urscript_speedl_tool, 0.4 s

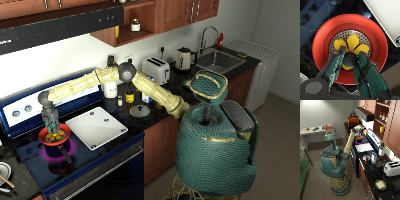R -578 1048 1190, 0 100 0, 96 0 -28, 30. Base. Camera 1224, 1 57 82, 100 -2 0

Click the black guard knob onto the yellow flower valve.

speedl(in_tool([0.000, 0.001, -0.025, 0.00, 0.00, 0.00]), a=5)
rq_move(255)
set_base([0.000, 0.000, 0.000])
